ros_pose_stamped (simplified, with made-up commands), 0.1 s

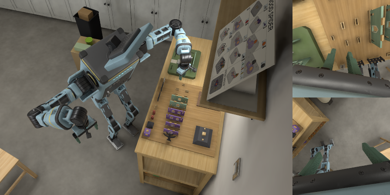R 355 -431 387, 0 0 -100, 0 -100 0, 110. L 348 412 153, 0 -1 -100, 3 -100 1, 31. Base. Camera 1019 -601 1634, -41 38 -83, 69 72 -1
right_pose: {position: {x: 0.3547, y: -0.4311, z: 0.3868}, orientation: {x: -1.000, y: 0.000, z: -0.002, w: 0.000}}
right_gripper: {position: 0.1100}
left_pose: {position: {x: 0.3476, y: 0.4118, z: 0.1533}, orientation: {x: 1.000, y: 0.015, z: -0.001, w: 0.003}}
left_gripper: {position: 0.0307}
base: {forward: 0.0000, left: 0.0000, turn_left: 0.000}

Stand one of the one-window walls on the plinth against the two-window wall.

right_pose: {position: {x: 0.3548, y: -0.4313, z: 0.3867}, orientation: {x: -1.000, y: 0.000, z: -0.002, w: 0.001}}
left_pose: {position: {x: 0.3712, y: 0.3828, z: 0.1523}, orientation: {x: 0.995, y: 0.097, z: 0.000, w: 0.003}}
base: {forward: 0.0000, left: -0.0002, turn_left: 0.000}
